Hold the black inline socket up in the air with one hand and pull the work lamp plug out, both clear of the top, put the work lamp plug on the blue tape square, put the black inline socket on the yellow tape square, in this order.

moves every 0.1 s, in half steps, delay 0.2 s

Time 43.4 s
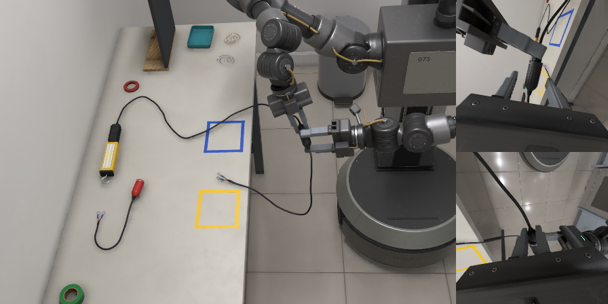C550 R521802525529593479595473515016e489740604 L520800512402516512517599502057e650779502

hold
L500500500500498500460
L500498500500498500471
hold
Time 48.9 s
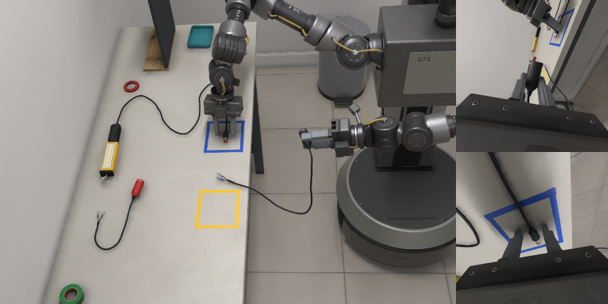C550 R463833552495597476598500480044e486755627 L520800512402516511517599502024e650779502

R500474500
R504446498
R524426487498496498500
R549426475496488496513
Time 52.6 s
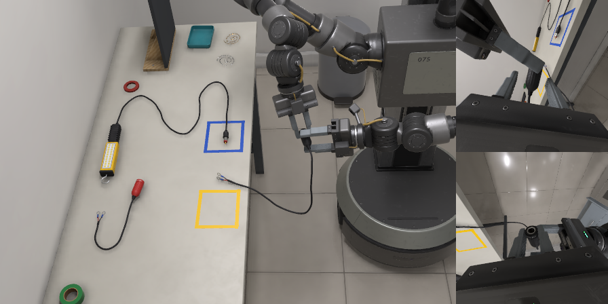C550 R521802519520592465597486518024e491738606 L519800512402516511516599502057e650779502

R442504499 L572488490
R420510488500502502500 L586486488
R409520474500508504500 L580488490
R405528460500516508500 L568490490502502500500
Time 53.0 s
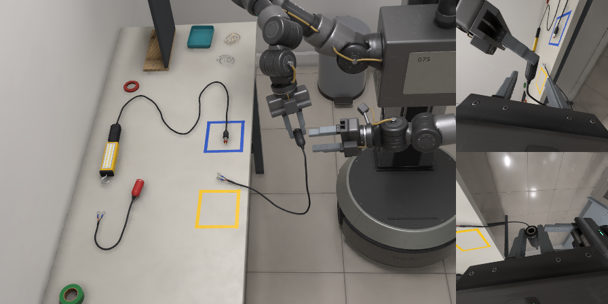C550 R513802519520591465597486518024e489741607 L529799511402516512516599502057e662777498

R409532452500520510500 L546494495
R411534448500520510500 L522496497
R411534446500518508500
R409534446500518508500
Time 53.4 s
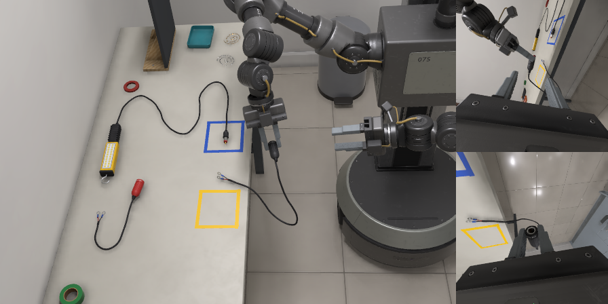C550 R495807511513592464599490508024e487741599 L541797509402515512516599502057e672775495

R411534446500518508500 L500500500
R413532446500518508500
R419530448500518508500
R423528454498516508500
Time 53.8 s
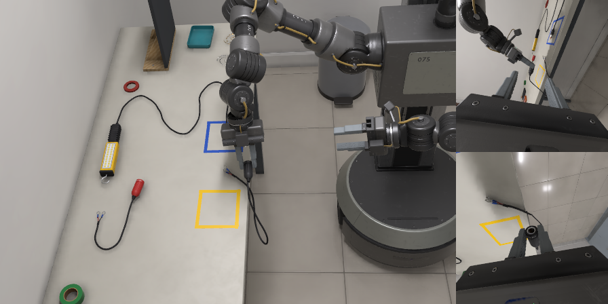C550 R477815500504593464600494496024e486743586 L541797509402516513516599502057e672775495

R435524460498514508500
R449518469498510506500
R467510479500508504500
R486504490
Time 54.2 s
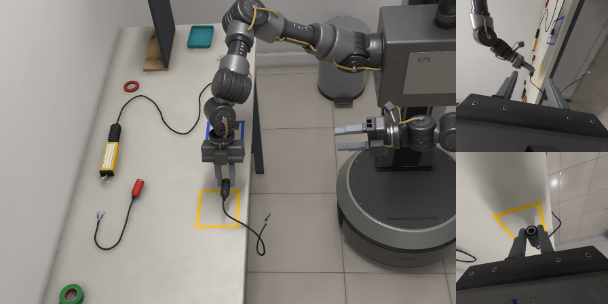C550 R462820492496593464599499486024e486745576 L541797509402516513516599502057e672775495

hold
hold
hold
hold
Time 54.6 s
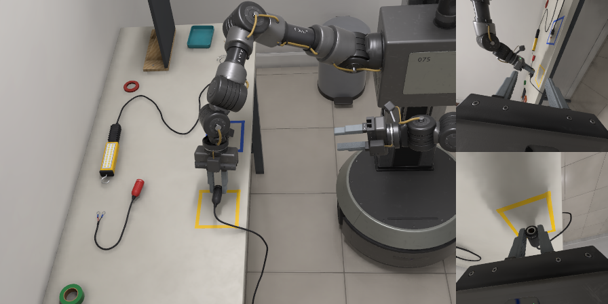C550 R460821490494593464599500484024e486746574 L542797509402516513516599502057e672775495

hold
hold
hold
hold
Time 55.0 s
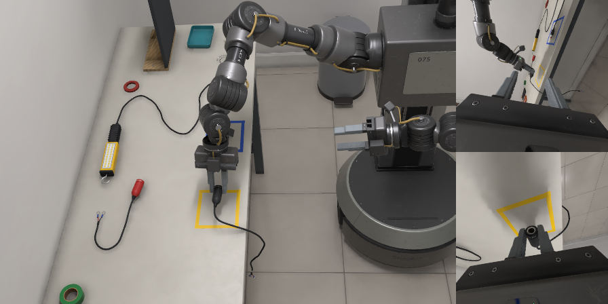C550 R460821490494593464599500484024e486746574 L542797509402516513516599502057e672775495

hold
hold
hold
hold
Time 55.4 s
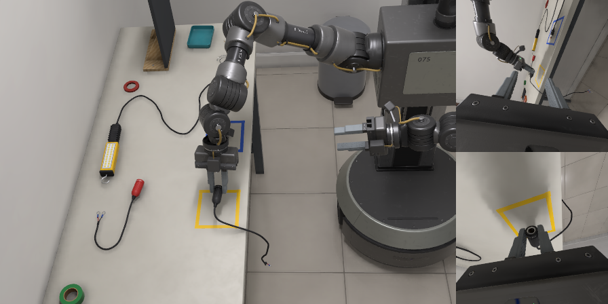C550 R460821490494593464599500484024e486746574 L542797509402516513516599502057e672775495

hold
hold
hold
hold
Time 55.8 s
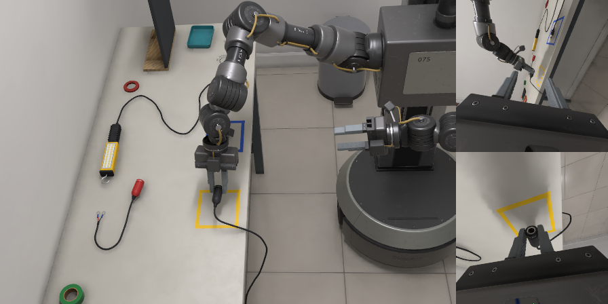C550 R460821490494593464599500484024e486746574 L542797509402516513516599502057e672775495

hold
hold
hold
hold
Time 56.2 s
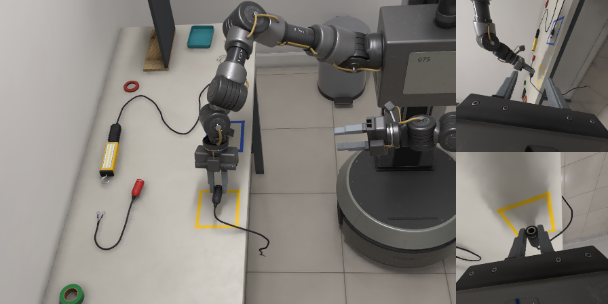C550 R460821490494593464599500484024e486746574 L542797509402516513516599502057e672775495

hold
hold
hold
hold
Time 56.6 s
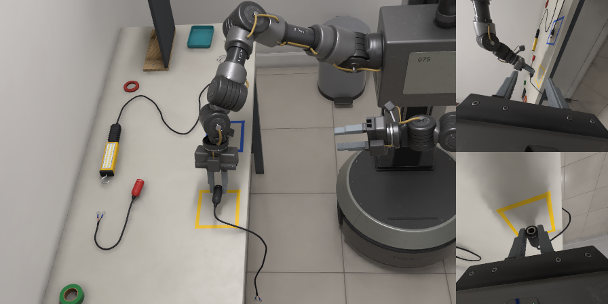C550 R460821490494593464599500484024e486746574 L542797509402516513516599502057e672775495

hold
hold
hold
hold
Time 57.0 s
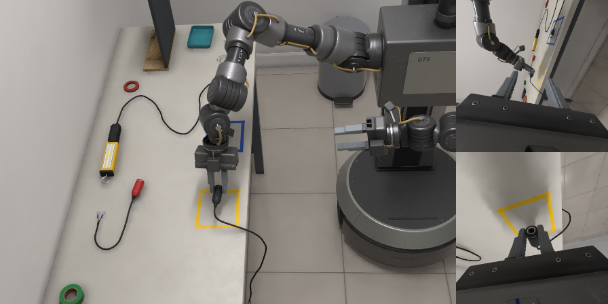C550 R460821490494593464599500484024e486746574 L542797509402516513516599502057e672775495

hold
hold
hold
hold
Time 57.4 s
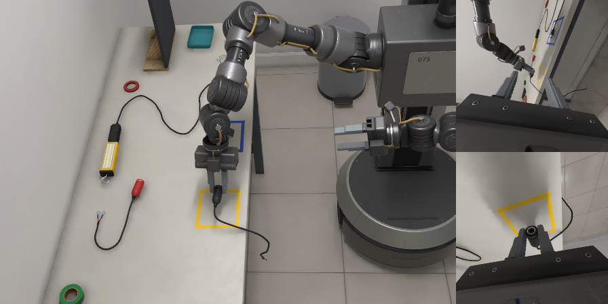C550 R460821490494593464599500484024e486746574 L542797509402516513516599502057e672775495

hold
hold
hold
hold
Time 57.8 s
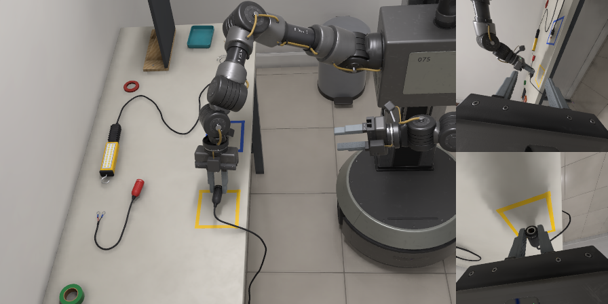C550 R460821490494593464599500484024e486746574 L542797509402516513516599502057e672775495

hold
hold
hold
hold
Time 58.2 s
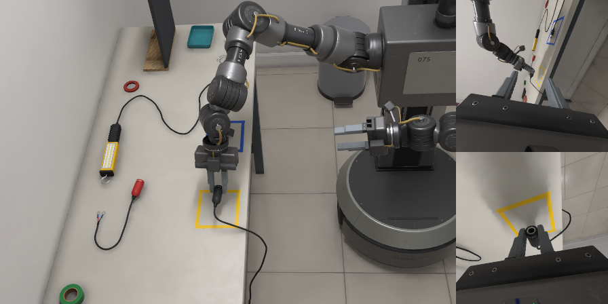C550 R460821490494593464599500484024e486746574 L542797509402516513516599502057e672775495

hold
hold
hold
hold
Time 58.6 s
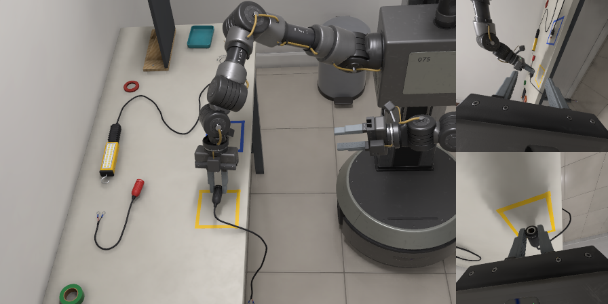C550 R460821490494593464599500484024e486746574 L542797509402516513516599502057e672775495

hold
hold
hold
hold
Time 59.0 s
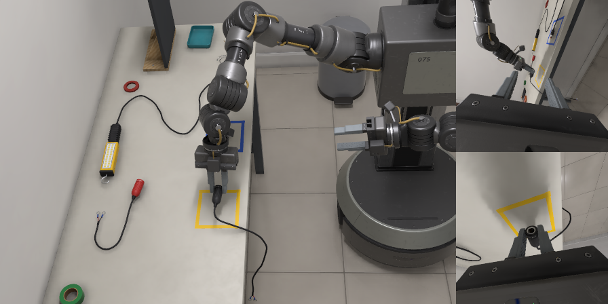C550 R460821490494593464599500484024e486746574 L542797509402516513516599502057e672775495

hold
hold
hold
hold
